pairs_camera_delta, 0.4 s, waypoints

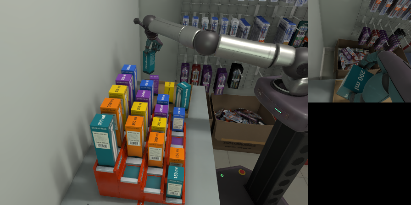R -28 -296 1238, -29 73 62, 56 -39 73, 47, tips 15 14 124, 24 77 126, 6 77 125, -10 42 56, -22 42 51. Base. Camera 721, 1 -81 -59

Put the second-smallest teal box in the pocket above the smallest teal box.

position x=+11 y=-30 z=-96 rotation rx=+0.0 ry=-17.4 rz=-13.4 grip=-15 thumb thumb_x=+1 thumb_y=+19 thumb_z=-3 index index_x=-1 index_y=-11 index_z=-2 middle middle_x=+0 middle_y=-10 middle_z=-2 ring ring_x=+0 ring_y=+0 ring_z=+1 little little_x=+0 little_y=+0 little_z=+0 | base forward=+0 left=+0 turn_left=+0.0
